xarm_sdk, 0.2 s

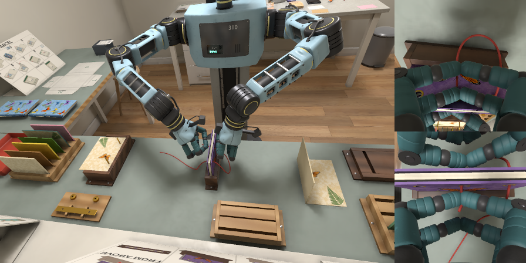R 537 -45 81, 0 52 -85, 100 0 0, 0, tips 19 -4 109, 19 6 109, -19 5 109, -19 -4 109. L 543 17 77, 4 -30 -95, 99 12 0, 0, tips 19 7 107, 19 -6 107, -19 -6 107, -19 6 107. Base. Camera 1024 89 643, -70 -21 -68, -17 98 -13
right.set_servo_cartesian([536.6, -44.6, 81.2, 179.9, -31.3, 89.9])
right.set_gripper_position(0)
right.move_thumb(18.6, -3.8, 108.9)
right.move_index(18.6, 5.7, 109.2)
right.move_middle(-18.6, 4.6, 109.4)
right.move_ring(-18.6, -4.4, 109.4)
left.set_servo_cartesian([542.8, 17.2, 76.8, -179.9, 17.4, 97.0])
left.set_gripper_position(0)
left.move_thumb(18.6, 6.8, 106.7)
left.move_index(18.6, -5.7, 106.6)
left.move_middle(-18.6, -6.1, 107.2)
left.move_ring(-18.6, 5.9, 107.2)
base.move(0.0, 0.0, 0.0)

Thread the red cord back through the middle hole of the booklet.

right.set_servo_cartesian([536.3, -46.5, 81.5, 179.9, -31.5, 90.0])
right.move_thumb(18.6, 10.7, 94.5)
right.move_index(18.6, -15.3, 86.8)
right.move_middle(-18.6, -16.3, 86.6)
right.move_ring(-18.6, 16.4, 85.5)
left.set_servo_cartesian([542.9, 19.6, 77.2, -179.9, 17.5, 97.0])
left.set_gripper_position(122)
left.move_thumb(18.6, 16.0, 109.2)
left.move_index(18.6, -16.5, 109.3)
left.move_middle(-18.6, -16.3, 109.5)
left.move_ring(-18.6, 16.0, 109.5)
base.move(0.1, 0.0, 0.0)
